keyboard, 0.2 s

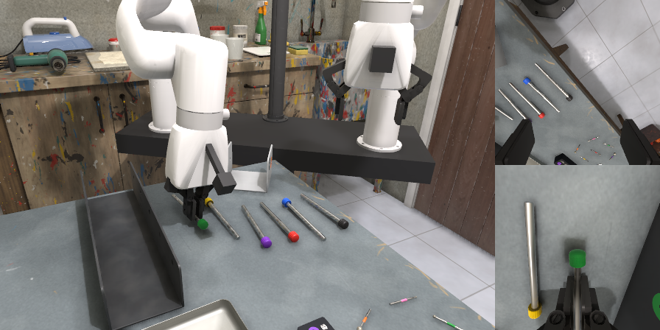R -93 349 564, -10 99 -7, -82 -12 -56, 7. L 213 192 612, 0 100 0, 98 0 -21, 89. Camera 389, 0 43 90, 100 -1 0

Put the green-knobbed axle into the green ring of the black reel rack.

R> d2 r15 w1 q7 l1 x6
